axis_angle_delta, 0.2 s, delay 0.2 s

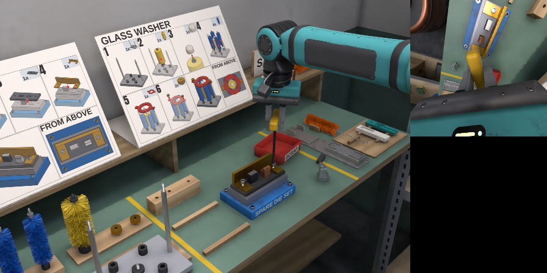R 703 -35 195, 0 0 -100, 81 58 0, 19. Camera 18 713 749, 69 -53 -50, -62 -78 -4

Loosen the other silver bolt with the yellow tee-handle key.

position: 0.1 0.0 0.0; rotation: 0.00 0.00 -1.00 55.2; gripper: 0.0
